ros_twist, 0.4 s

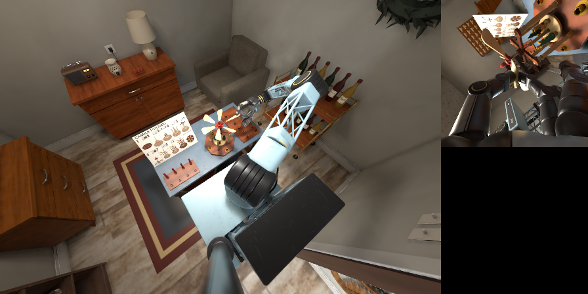R 544 -379 297, 11 94 -33, -63 -20 -75, 0, tips 0 -9 175, 30 97 176, 0 12 177, -30 94 176. Camera -6 165 1150, 40 -28 -87, -57 -82 0

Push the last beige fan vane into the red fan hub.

twist: {linear: {x: -0.011, y: 0.022, z: 0.004}, angular: {x: 0.07, y: -0.04, z: 0.04}}
gripper: {position: 0.000}
thumb: {thumb_x: 0.000, thumb_y: 0.000, thumb_z: 0.000}
index: {index_x: 0.000, index_y: 0.000, index_z: 0.000}
middle: {middle_x: 0.000, middle_y: 0.000, middle_z: 0.000}
ring: {ring_x: 0.000, ring_y: 0.000, ring_z: 0.000}
